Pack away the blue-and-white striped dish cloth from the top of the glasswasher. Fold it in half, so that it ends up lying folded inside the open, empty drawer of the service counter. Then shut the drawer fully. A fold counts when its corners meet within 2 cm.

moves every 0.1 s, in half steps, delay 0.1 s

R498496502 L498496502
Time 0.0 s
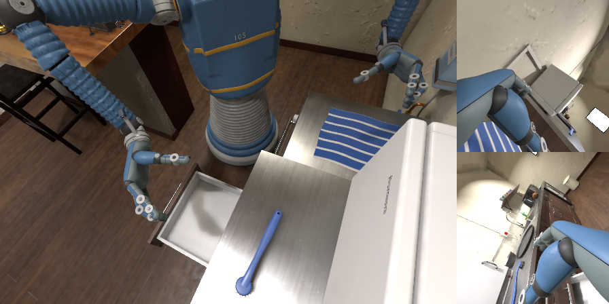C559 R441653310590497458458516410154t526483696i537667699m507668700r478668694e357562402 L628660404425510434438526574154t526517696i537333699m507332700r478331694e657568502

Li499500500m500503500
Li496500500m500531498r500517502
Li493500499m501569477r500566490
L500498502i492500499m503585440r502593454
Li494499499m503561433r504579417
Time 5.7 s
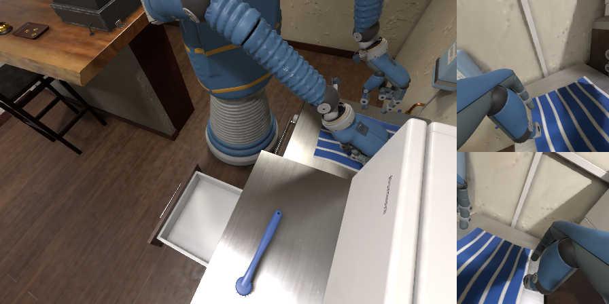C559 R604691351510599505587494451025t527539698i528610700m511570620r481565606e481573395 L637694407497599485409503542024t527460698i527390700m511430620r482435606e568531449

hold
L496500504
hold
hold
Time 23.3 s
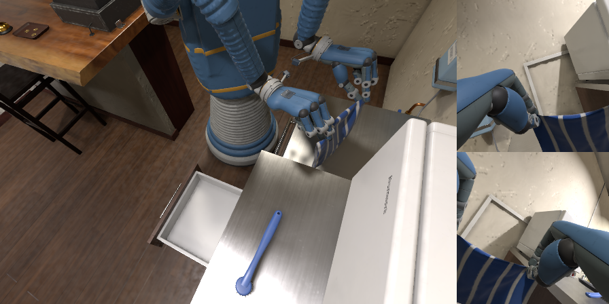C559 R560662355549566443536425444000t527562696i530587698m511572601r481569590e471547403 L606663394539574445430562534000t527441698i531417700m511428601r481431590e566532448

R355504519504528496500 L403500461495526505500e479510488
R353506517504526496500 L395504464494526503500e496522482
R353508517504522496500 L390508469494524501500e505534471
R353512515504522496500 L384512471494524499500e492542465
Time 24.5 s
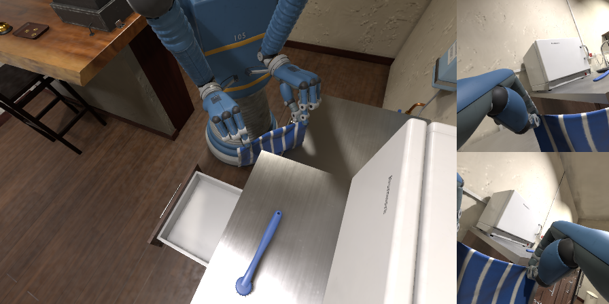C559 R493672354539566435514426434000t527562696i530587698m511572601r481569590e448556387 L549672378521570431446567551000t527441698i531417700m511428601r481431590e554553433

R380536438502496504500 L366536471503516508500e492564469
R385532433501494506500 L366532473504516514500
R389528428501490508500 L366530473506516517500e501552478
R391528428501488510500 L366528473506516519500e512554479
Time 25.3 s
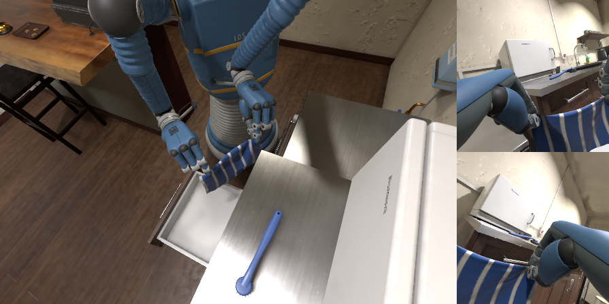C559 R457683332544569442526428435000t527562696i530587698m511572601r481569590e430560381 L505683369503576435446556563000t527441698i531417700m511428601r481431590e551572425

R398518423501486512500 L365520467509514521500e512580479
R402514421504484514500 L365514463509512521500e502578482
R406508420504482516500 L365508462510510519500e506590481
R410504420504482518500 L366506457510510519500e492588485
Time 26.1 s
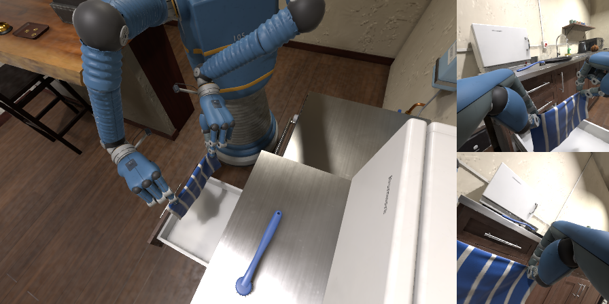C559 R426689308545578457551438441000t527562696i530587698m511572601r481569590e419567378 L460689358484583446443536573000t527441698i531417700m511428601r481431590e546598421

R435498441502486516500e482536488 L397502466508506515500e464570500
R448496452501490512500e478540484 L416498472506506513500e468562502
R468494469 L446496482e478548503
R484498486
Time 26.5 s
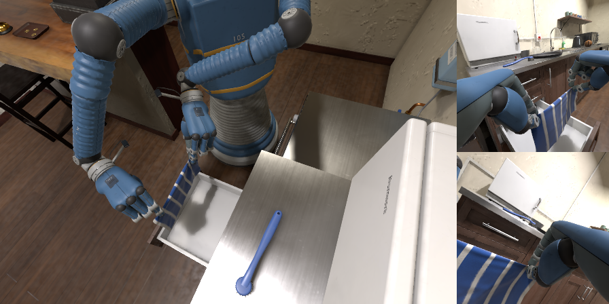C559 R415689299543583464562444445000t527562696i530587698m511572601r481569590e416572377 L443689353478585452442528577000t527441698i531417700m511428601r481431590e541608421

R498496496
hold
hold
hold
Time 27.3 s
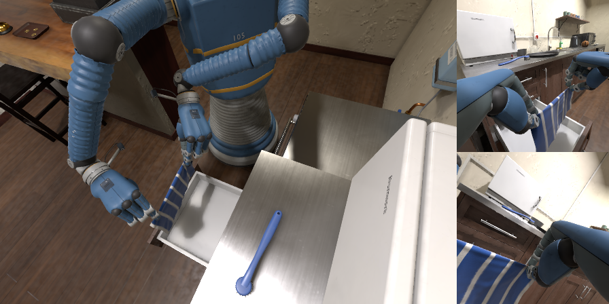C559 R414690297542583463562444445000t527562696i530587698m511572601r481569590e416572376 L441690352475584452443527577000t527441698i531417700m511428601r481431590e541609421

hold
hold
hold
hold
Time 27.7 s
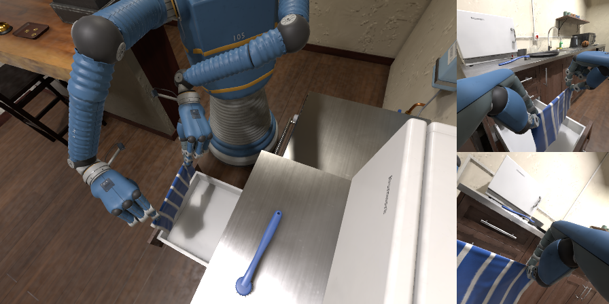C559 R414689297542583463562444445000t527562696i530587698m511572601r481569590e416572377 L441690352475584452443527577000t527441698i531417700m511428601r481431590e542610421

R502502502e496524496 L502502504e496512500
R502514504e496534496 L502512504e496524500
R502530504e496550496 L502530504e496540500
R500546502e495566495 L502546502e496554500
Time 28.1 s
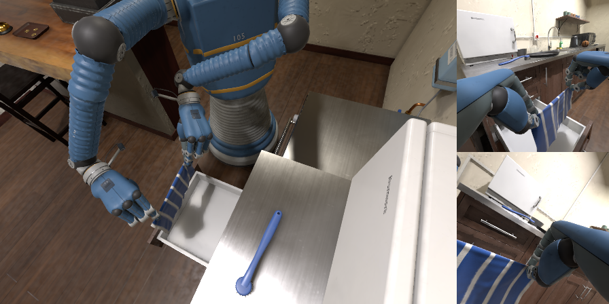C559 R414691297542583463562444445000t527562696i530587698m511572601r481569590e416574377 L441691353475584452443527577000t527441698i531417700m511428601r481431590e542612421

R500560502e493578493 L500560502e494566501
R500566502e493584493 L500566502e494570501
R502566502e491582493 L500566504e494570501
R502560502e493578495 L502560504e494566501
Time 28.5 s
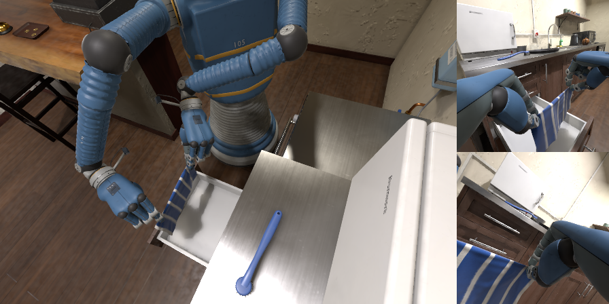C559 R414701297542583463562444445000t527562696i530587698m511572601r481569590e416584376 L441701352475584452443527577000t527441698i531417700m511428601r481431590e541622421

R502554502e495574495 L502556504e496564500
R500548504e496568496 L500550502e496560500
R500550504e496570496 L500552502e496562500
R500552502e496572496 L500554502e496564500
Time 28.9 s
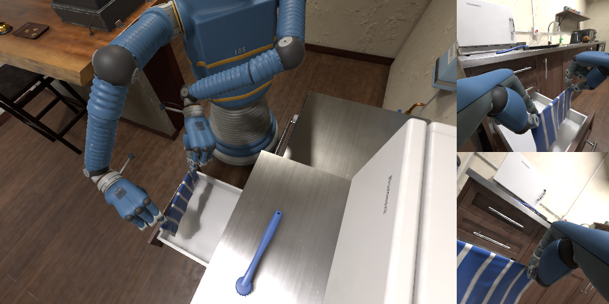C559 R414710297542583463562444445000t527562696i530587698m511572601r481569590e416593376 L441711352475584452443527577000t527441698i531417700m511428601r481431590e541631421

R500556502e496574496 L500554504e496564500
R500556502e495576495 L502556504e496566500
R500552502e495572495 L502552504e496562500
R500546502e496566496 L502548502e496558500
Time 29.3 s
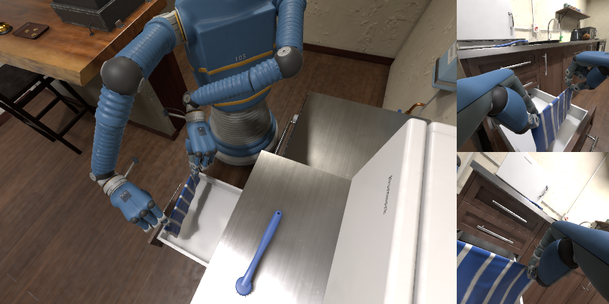C559 R414720297542583463562444445000t527562696i530587698m511572601r481569590e416603376 L441720353475584452443527577000t527441698i531417700m511428601r481431590e541640421

R502536502e498560498 L500538502e498552500
R502524502e498546498 L500524502e498540498
hold
hold
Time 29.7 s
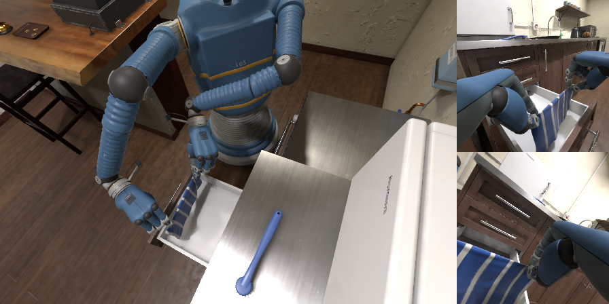C559 R414726297542583463562444445000t527562696i530587698m511572601r481569590e416609376 L441726353475584452443527577000t527441698i531417700m511428601r481431590e542646421

hold
hold
hold
hold
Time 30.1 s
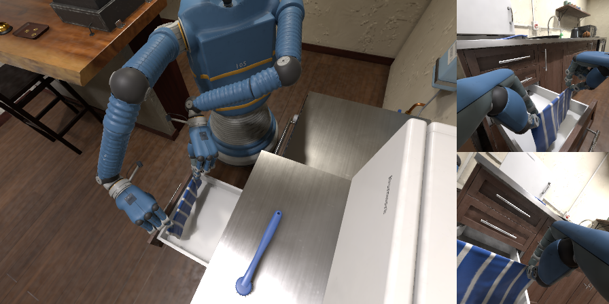C559 R414726297542583463562444445000t527562696i530587698m511572601r481569590e416609376 L441727352475584452443527577000t527441698i531417700m511428601r481431590e542646421

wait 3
R502518500505494507500 L500518500505498495500e490544503
R504540498510486515500 L500540498511496491500e489598509
R513560492512484519500 L507562493514492486500e484628516
R525570487510484517500 L521572489514490486500e486624520
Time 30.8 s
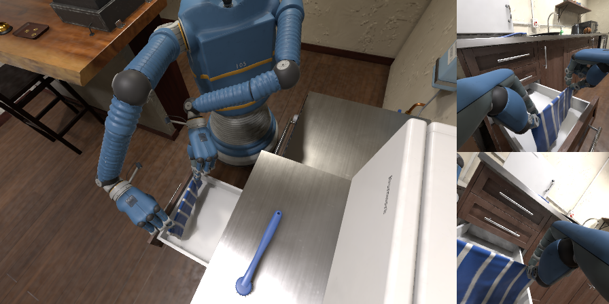C559 R415732297539587469568450446000t527562696i530587698m511572601r481569590e418613375 L441731352480587456442526578000t527441698i531417700m511428601r481431590e541656422

R538570483508488513500 L536572484513490486500e490598519
R548568482503490510500 L546572481511490489500e490572515
R556566479503492508500 L554570478509490489500e495552513
R560564477503494508500 L556566475509488491500e495540511
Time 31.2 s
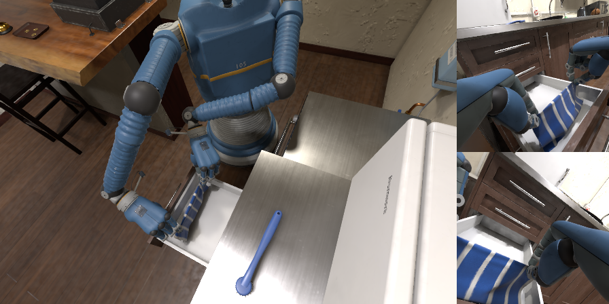C559 R421744294536590476574456449000t527562696i530587698m511572601r481569590e422622373 L448744349489592462440524576000t527441698i531417700m511428601r481431590e540669424

R561560475503494508500 L559562475507488491500
R565558474501496508500 L563558472507488491500
R569556474501496506500 L565556472507488491500
R569554472501496506500 L565556472509486493500
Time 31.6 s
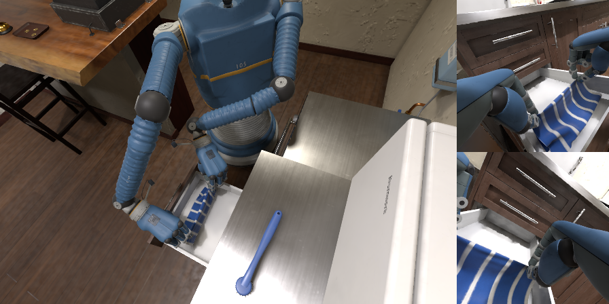C559 R431754289534592480578461451000t527562696i530587698m511572601r481569590e427631372 L457754344496594465436524573000t527441698i531417700m511428601r481431590e540673425

R569550472501496506500 L565552472509486493500
R569544472501496508500 L565546470509484493500
R565536474501496506500 L561536473509484493500e483528512
R558526477499498506500 L554528476507484495500e484540516
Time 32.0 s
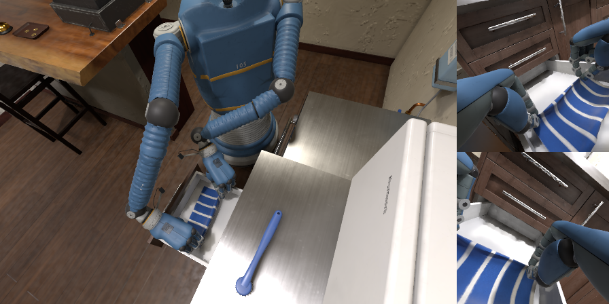C559 R441763284531594483581465453000t527562696i530587698m511572601r481569590e432639372 L468763339502596471431523569000t527441698i531417700m511428601r481431590e540676426

R542516483498500504500 L538518483506488497500e486540516
Ri500497500 L523510491e487530512
hold
R502496502498500500500
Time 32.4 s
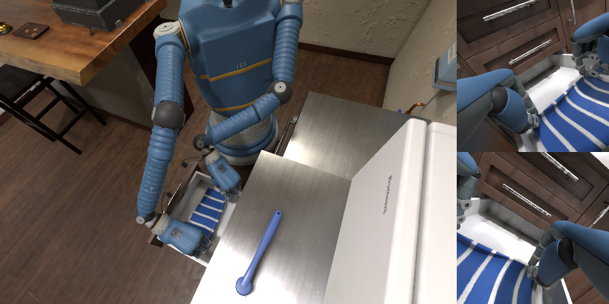C559 R446765282529594483582466453000t527562696i530586699m511572601r481569590e435641372 L473765337505596474428521566000t527441698i531417700m511428601r481431590e539681428

Rt500503500i501497499
hold
Rt500504499i501497499
Ri500496499
R500494502t500504499
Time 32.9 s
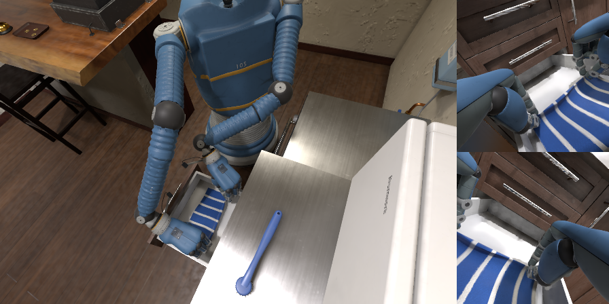C559 R446766282529594483582466453000t527562697i530586699m511572601r481569590e435641372 L473765337505596473428522566000t527441698i531417700m511428601r481431590e539681428

Rt500501500i500499500m500500503r500499503 Lt500492498i500506498m500501504r501501503
Rt499496501i499505501m500498511r500497509 Lt500499499i498491502m500502511r501503509
Rt499492501i498509501m500498509r500498511 Lt500504499i498488500m500501511r501502510
Ri498509501m500499513r500499509 Lt500505499i498488500m500500510r500501509
Rr500499508 Lt500505500i499487500m500500509r500501508
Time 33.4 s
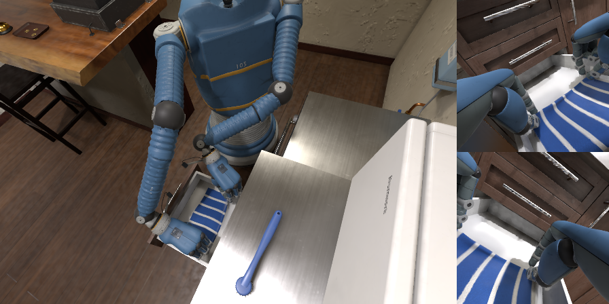C559 R446765282529594483582466453000t526556698i529594700m511570612r481566601e435641372 L473765337505596473428522566000t526444697i529408701m511430613r482434601e539681428

Ri500502500m499500507 Li500496499m500500504
Lm500500503
Li500502499m500500502
Rm500500501 Lm500500502
hold
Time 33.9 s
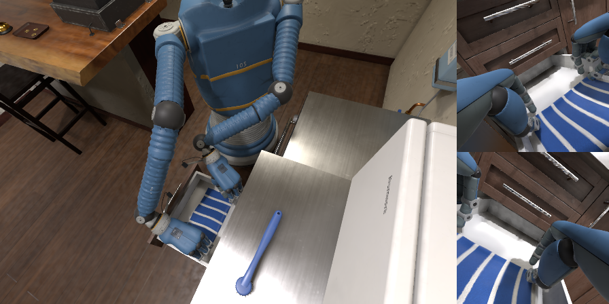C559 R446765282529594483582466453003t526554698i529596700m510570620r482565606e435641372 L473765337505596473428522566004t526446698i529404700m511430620r482435606e539681428

hold
R503486506500500502500 L504472504498504498500
R503478512502500504500 L506448503494508497500
R506466517503500506500 L509416505490514497500
R507462525505500509500 L513400511488516497500e558458481
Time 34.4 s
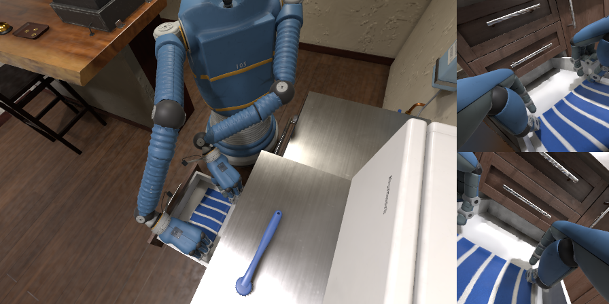C559 R447763283528595484582467453003t526554698i529596700m510570620r482565606e436638372 L473760337505595470430525567004t526446698i529404700m511430620r482435606e543678426

R511468539508498513500 L522392530484516502500e585460484
R510478551512496517500 L534392550481512506500e599464488
R510488565514492518500 L547398573477510511500e612472495
R508494572516492520500 L552404584477506513500e615478503
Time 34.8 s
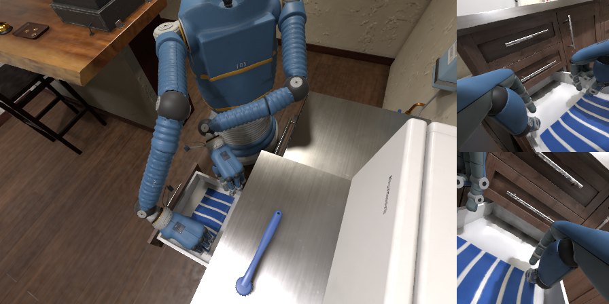C559 R448760290521597488585476453003t526554698i529596700m510570620r482565606e444630375 L477743342500591460435531570004t526446698i529404700m511430620r482435606e559671424

R509500575516490520500 L555408590478506515500e610482507
R511506575516492520500 L557410590478504517500e608486513
R510514569514492518500 L565412587476504519500
R512522565512494517500 L570412580477504523500
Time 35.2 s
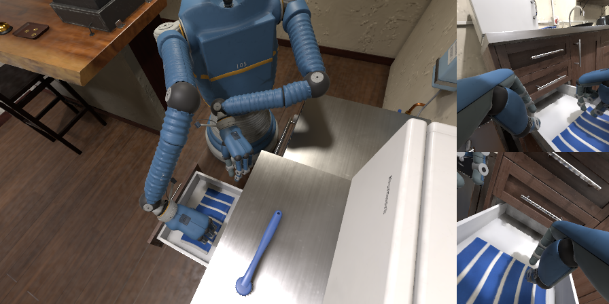C559 R449761302511599497588489455003t526554698i529596700m510570620r482565606e454626378 L486728355489584447435534568004t526446698i529404700m511430620r482435606e578668425

R513526557508494513500 L571416574477504525500
R512530549505496511500 L568422567479506525500e613490537
R511532539505496509500 L563432557482504522500e601494538
R507532529 L556444546484504518500e587500538
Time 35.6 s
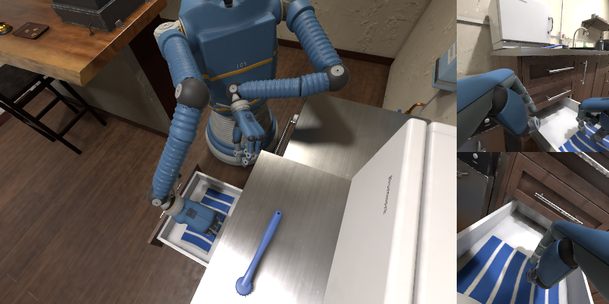C559 R451766310505600501590496457003t526554698i529596700m510570620r482565606e460627380 L496715366476575438433533566004t526446698i529404700m511430620r482435606e596666430

R504532518 L544456535487502514500e566498531
R501528510 L535470526491500511500
R500518504 L522480516495500507500
hold
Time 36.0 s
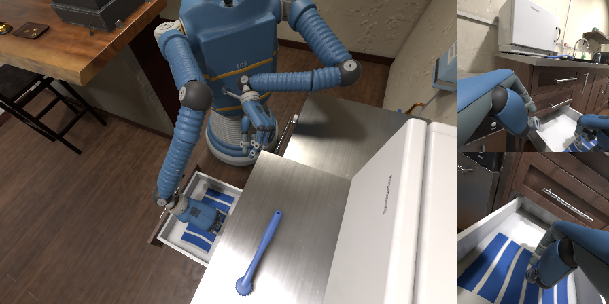C559 R451771312503600503590498457003t526554698i529596700m510570620r482565606e461630380 L502709370470569434431532565004t526446698i529404700m511430620r482435606e605666434

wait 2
Rt500499500
hold
R496500504
R485498510
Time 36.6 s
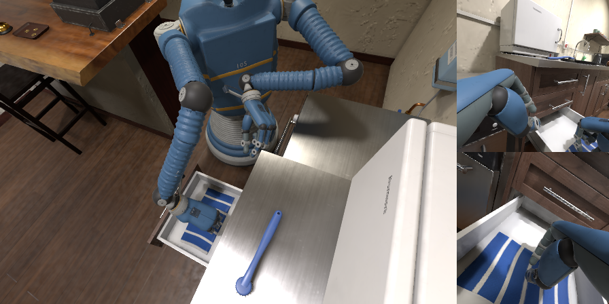C559 R451771312503600503590498457003t526554698i529596700m510570620r482565606e461630380 L503709370470569434431532565004t526446698i529404700m511430620r482435606e606665434

R470498516
R452498524t500499501
R443498527
R437498530t500498501
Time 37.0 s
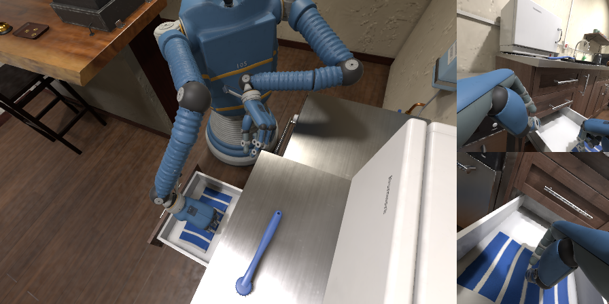C559 R445771315503600502590498457002t527555698i529596700m510570620r482565606e458630379 L503709370470569434431532565004t526446698i529404700m511430620r482435606e606665434

R437500532
R435500532t500497501
R439500529t500496501
R446500524
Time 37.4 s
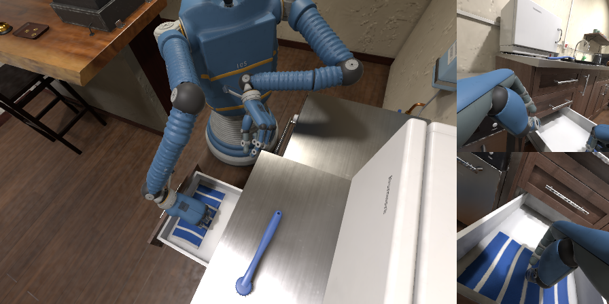C559 R436771319503600502590498457001t527556698i529596700m510570620r482565606e454629377 L503709370470569434431532565004t526446698i529404700m511430620r482435606e606665434

R462500519
R477500513t500495501
hold
hold
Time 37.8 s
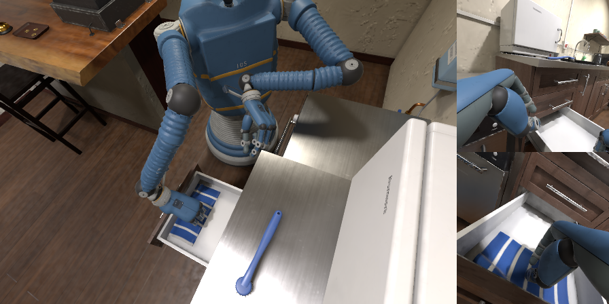C559 R431771321504600502590498457002t526555698i529596700m510570620r482565606e451629376 L503709370470569434431532565004t526446698i529404700m511430620r482435606e606665434

hold
R498500502t500496501
R498496502
R498476500498502498500
R496450498497504494500
R487424491492510487500t500498500
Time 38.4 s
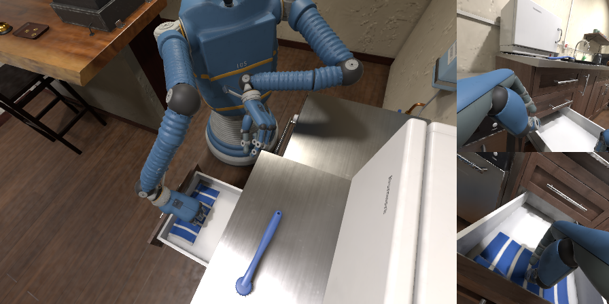C559 R431770322503600502590498457006t526551699i529596700m510570620r482565606e451627377 L503709370470569434431532565004t526446698i529404700m511430620r482435606e606665434

R472408487488514479500t500502499e455454495
R453408479483518474500t500503499e426460489
R439416477478518468500
R428424472478520466500
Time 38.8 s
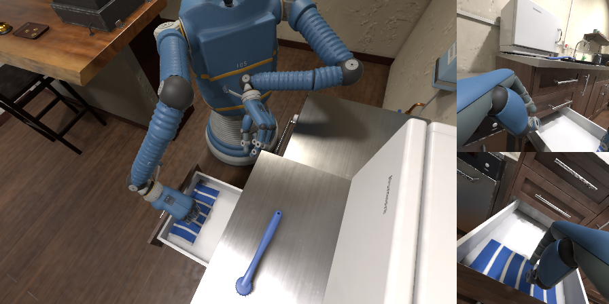C559 R427757319513599494586485451004t526553698i529596700m510570620r482565606e442618376 L503709370470569434431532565004t526446698i529404700m511430620r482435606e606666434

R424430471476520465500
R418436471476522465500
R412442472474522465500
R398458476474522467500
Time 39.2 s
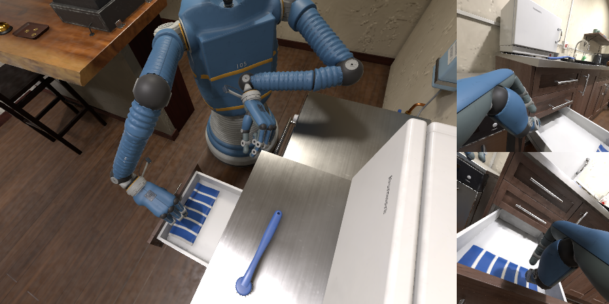C559 R416746313530593478575463445004t526553698i529596700m510570620r482565606e423615375 L503709370470569434431532565004t526446698i529404700m511430620r482435606e606665434

R383476478472522467500
R371492479472522469500
R363504482472524471500
R361514482475524473500
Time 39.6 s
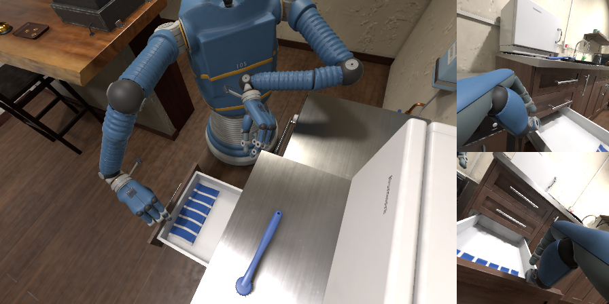C559 R398742309541582461561443444002t527555698i529596700m510570620r482565606e399622375 L503709370470569434431532565004t526446698i529404700m511430620r482435606e606666434

R365524484475524473500
R393550482477520477500
R426576485480516482500
R464594488485512490500
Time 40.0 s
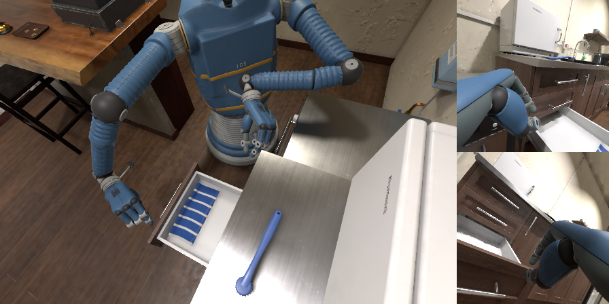C559 R379746305547570446545428447003t526554698i529596700m510570620r482565606e379639379 L503709370470569434431532565004t526446698i529404700m511430620r482435606e607665434

R489598491489510495500 L502498502
R501584494494508499500
R508568497
R506542497
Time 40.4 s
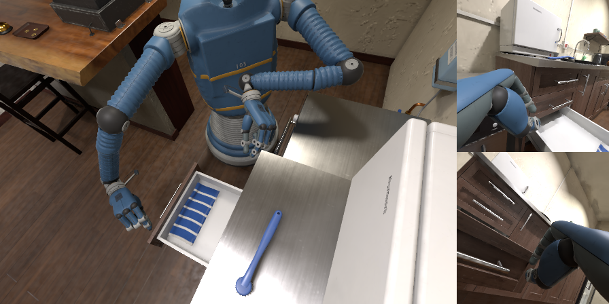C559 R376761303548564441540423450003t526554698i529596700m510570620r482565606e375656382 L503709370470569434431532565004t526446698i529404700m511430620r482435606e607665434

R504522502500504502500
hold
R500498502 L500498502
hold
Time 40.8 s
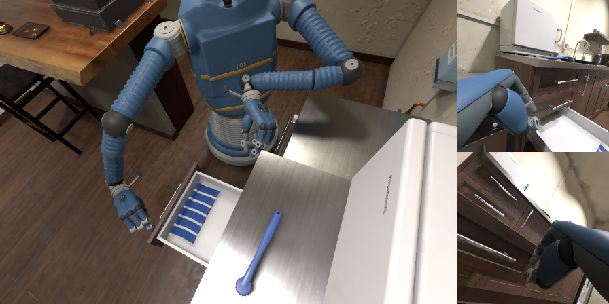C559 R377766303547564440539423449003t526554698i529596700m510570620r482565606e375659382 L503709370470569434431532565004t526446698i529404700m511430620r482435606e607666434

hold
R521496493
R545496485498500500500
R571496472
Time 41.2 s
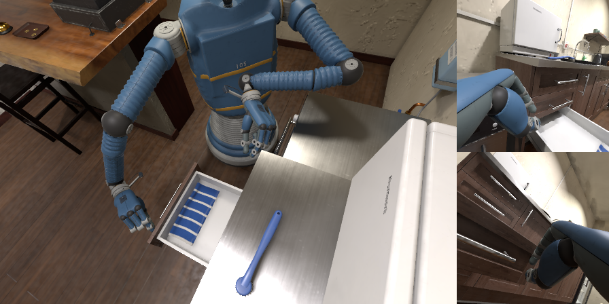C559 R378766302547565440539424449003t526554698i529596700m510570620r482565606e376658381 L503709370470569434431532565004t526446698i529404700m511430620r482435606e606666434

R590496463
R606494455498500498500
R625494447i499505501
R632494444498498498500i499506502
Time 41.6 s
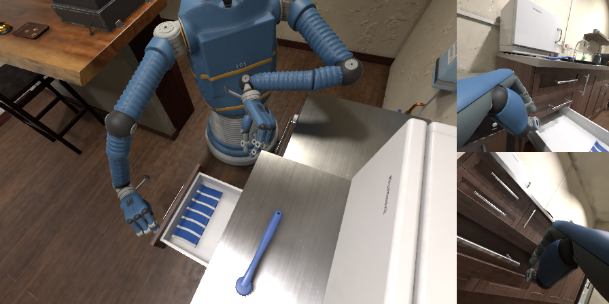C559 R391766296547564439539423449001t526554698i530592699m510570620r482565606e384657378 L502709370470569434431532565004t526446698i529404700m511430620r482435606e606666434

R634494444498498498500i499507502
R634494444i499507502
R632492444496500498500i499507502
R633492446496500498500i499508502
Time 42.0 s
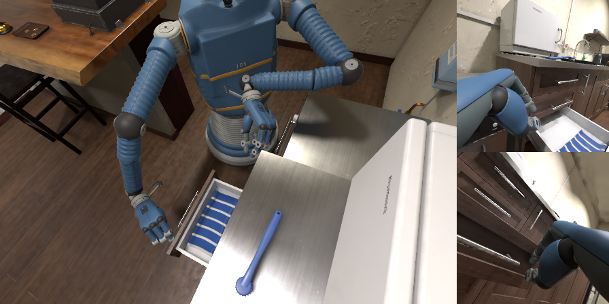C559 R411766286548563439539422450002t526554698i530593699m510570620r482565606e395656375 L503709370470569434431532565004t526446698i529404700m511430620r482435606e606666434

R633492446
R632492444496500498500i499508502
R634492444
R634492444496500498500i498508502
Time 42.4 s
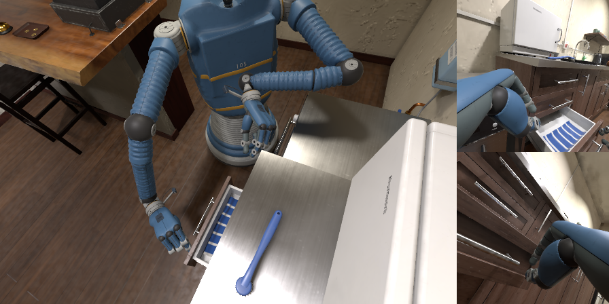C559 R431766277548562438538421451003t526554698i529595700m510570620r482565606e405657373 L503709370470569434431532565004t526446698i529404700m511430620r482435606e606666434

R633492446
R629492447496500498500
R623492449i499507501
R611490455496502496500i499506501
